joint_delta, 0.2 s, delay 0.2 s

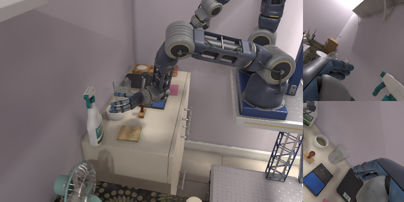R joints 13 -5 21 144 -39 5 47, 550 -83 1139, 0 0 -100, 100 0 0, 81, tips 13 -10 103, 18 89 104, 3 90 105, -11 90 102. L joints 19 69 27 108 36 -106 61, 782 258 1023, 97 24 0, 24 -97 -11, 81, tips 13 11 103, 18 -90 104, 4 -90 105, -11 -90 102. Torso joints 643. Camera 445 1057 1580, 19 -81 -55, -98 -22 0

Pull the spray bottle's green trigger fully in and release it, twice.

R497499497499503501498500 L450454448592570478590500t499500500i500499500m500500500r500500500
